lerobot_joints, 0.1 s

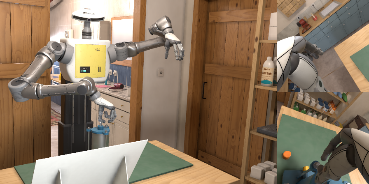R joints 40 48 -44 106 -112 61 170, 529 -93 201, 0 0 -100, 48 88 0, 3, tips 17 36 123, 19 64 123, 7 47 72, -11 45 65. L joints 69 97 -41 136 86 -79 62, 522 340 553, 0 0 -100, -100 0 0, 104, tips 9 10 133, 25 -112 135, 7 -113 135, -11 -113 131. Torso joints 933. Base. Camera 1878 -829 626, -81 56 -16, 56 83 4
{"right_j1.pos": 39.5, "right_j2.pos": 47.9, "right_j3.pos": -43.9, "right_j4.pos": 106.0, "right_j5.pos": -111.8, "right_j6.pos": 61.1, "right_j7.pos": 169.9, "right_grip.pos": 3, "right_thumb_x.pos": 17.3, "right_thumb_y.pos": 36.4, "right_thumb_z.pos": 122.5, "right_index_x.pos": 19.3, "right_index_y.pos": 63.9, "right_index_z.pos": 123.0, "right_middle_x.pos": 7.0, "right_middle_y.pos": 46.9, "right_middle_z.pos": 72.4, "right_ring_x.pos": -10.6, "right_ring_y.pos": 44.5, "right_ring_z.pos": 64.9, "left_j1.pos": 69.1, "left_j2.pos": 97.3, "left_j3.pos": -40.5, "left_j4.pos": 136.2, "left_j5.pos": 85.9, "left_j6.pos": -79.1, "left_j7.pos": 61.7, "left_grip.pos": 100, "left_thumb_x.pos": 8.8, "left_thumb_y.pos": 9.9, "left_thumb_z.pos": 133.1, "left_index_x.pos": 24.9, "left_index_y.pos": -112.5, "left_index_z.pos": 134.8, "left_middle_x.pos": 6.5, "left_middle_y.pos": -112.5, "left_middle_z.pos": 135.3, "left_ring_x.pos": -11.4, "left_ring_y.pos": -113.2, "left_ring_z.pos": 131.3, "t1.pos": 933.0, "forward.pos": 0.0, "left.pos": 0.0, "turn_left.pos": 0.0}

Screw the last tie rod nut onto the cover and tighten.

{"right_j1.pos": 43.8, "right_j2.pos": 49.2, "right_j3.pos": -43.6, "right_j4.pos": 102.6, "right_j5.pos": -96.8, "right_j6.pos": 65.7, "right_j7.pos": 150.4, "right_grip.pos": 9, "right_thumb_x.pos": 16.3, "right_thumb_y.pos": 31.4, "right_thumb_z.pos": 122.5, "right_index_x.pos": 18.3, "right_index_y.pos": 69.9, "right_index_z.pos": 124.0, "right_middle_x.pos": 7.0, "right_middle_y.pos": 46.9, "right_middle_z.pos": 77.4, "right_ring_x.pos": -10.6, "right_ring_y.pos": 43.5, "right_ring_z.pos": 68.9, "left_j1.pos": 69.1, "left_j2.pos": 97.4, "left_j3.pos": -40.5, "left_j4.pos": 136.2, "left_j5.pos": 86.0, "left_j6.pos": -79.0, "left_j7.pos": 61.7, "left_grip.pos": 100, "left_thumb_x.pos": 8.8, "left_thumb_y.pos": 9.9, "left_thumb_z.pos": 133.1, "left_index_x.pos": 24.9, "left_index_y.pos": -112.5, "left_index_z.pos": 134.8, "left_middle_x.pos": 6.5, "left_middle_y.pos": -112.5, "left_middle_z.pos": 135.3, "left_ring_x.pos": -11.4, "left_ring_y.pos": -113.2, "left_ring_z.pos": 131.3, "t1.pos": 933.0, "forward.pos": 0.0, "left.pos": 0.1, "turn_left.pos": 0.0}
